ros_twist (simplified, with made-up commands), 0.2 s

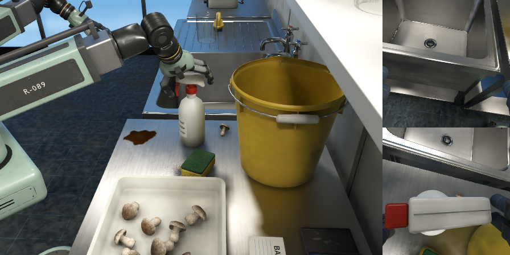R 599 -273 1094, 54 20 -82, 76 -53 37, 100, tips 0 -59 146, 12 58 147, -12 58 147. L 611 236 1103, 55 -51 -66, -63 -77 7, 126, tips 0 75 145, 12 -74 147, -12 -74 147. Camera 22 -968 1535, 54 65 -54, 76 -65 -3

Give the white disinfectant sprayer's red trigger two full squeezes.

right_twist: {linear: {x: 0.000, y: 0.000, z: 0.000}, angular: {x: 0.00, y: 0.00, z: 0.00}}
right_gripper: {position: 0.078}
right_thumb: {thumb_x: 0.000, thumb_y: 0.000, thumb_z: 0.000}
right_index: {index_x: 0.000, index_y: -0.013, index_z: 0.000}
right_middle: {middle_x: 0.000, middle_y: -0.013, middle_z: 0.000}
left_twist: {linear: {x: 0.000, y: 0.000, z: 0.000}, angular: {x: 0.00, y: 0.00, z: 0.00}}
left_gripper: {position: 0.126}
left_thumb: {thumb_x: 0.000, thumb_y: 0.000, thumb_z: 0.000}
left_index: {index_x: 0.000, index_y: 0.000, index_z: 0.000}
left_middle: {middle_x: 0.000, middle_y: 0.000, middle_z: 0.000}
